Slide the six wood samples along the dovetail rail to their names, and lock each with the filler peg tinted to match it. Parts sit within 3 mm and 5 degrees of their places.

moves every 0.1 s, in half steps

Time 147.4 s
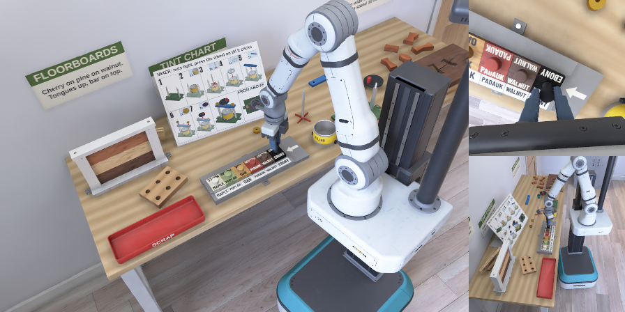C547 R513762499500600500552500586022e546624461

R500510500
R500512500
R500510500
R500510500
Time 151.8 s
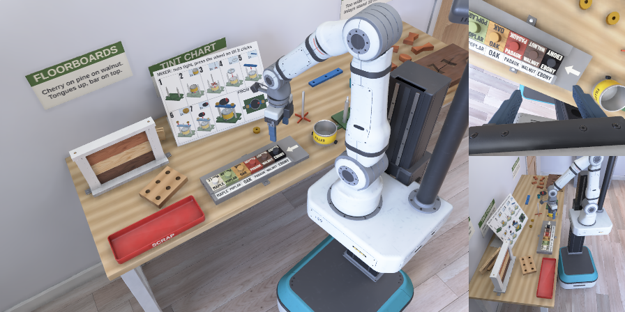C547 R517738493500600500552500586080e564618440

done
